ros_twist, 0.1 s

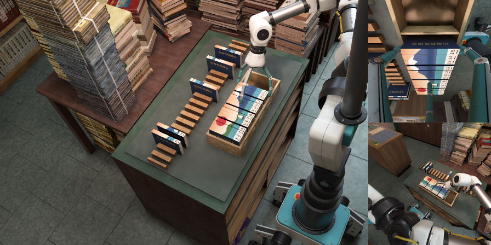R 432 -206 126, 0 36 -93, -86 47 18, 154, tips 0 -88 200, 76 44 200, -64 37 203. Base. Camera -18 717 1397, 40 -42 -81, -84 -52 -15

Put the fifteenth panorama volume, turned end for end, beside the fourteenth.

twist: {linear: {x: 0.000, y: 0.000, z: 0.000}, angular: {x: 0.00, y: 0.00, z: 0.00}}
gripper: {position: 0.139}
thumb: {thumb_x: 0.000, thumb_y: -0.040, thumb_z: -0.010}
index: {index_x: 0.049, index_y: 0.061, index_z: -0.020}
middle: {middle_x: 0.000, middle_y: 0.000, middle_z: 0.000}
cmd_vel: {linear: {x: 0.000, y: 0.000}, angular: {z: 0.00}}
